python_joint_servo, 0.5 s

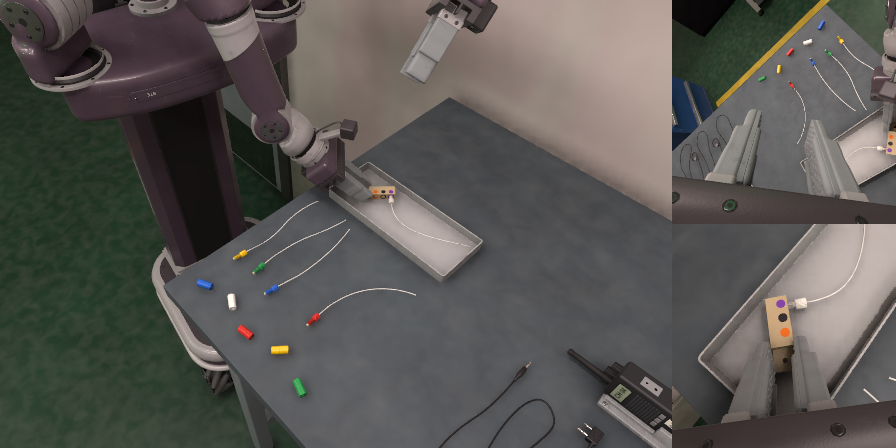R joints -43 28 64 72 162 29 8, 394 173 21, 39 57 -72, 82 -57 -1, 19. L joints 18 6 46 60 -135 -79 -164, 497 168 331, 13 -68 -72, -69 46 -56, 40. Torso joints 761. Camera 930 -256 720, -53 37 -76, 56 83 1
right.servo_j([-0.757, 0.492, 1.114, 1.259, 2.822, 0.499, 0.134])
right.gripper.move(0.019)
left.servo_j([0.309, 0.108, 0.802, 1.044, -2.361, -1.380, -2.858])
left.gripper.move(0.040)
torso.move(0.761)

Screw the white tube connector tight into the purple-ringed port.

right.servo_j([-0.753, 0.417, 1.118, 1.319, 2.811, 0.488, 0.143])
right.gripper.move(0.031)
left.servo_j([0.309, 0.106, 0.802, 1.046, -2.361, -1.380, -2.858])
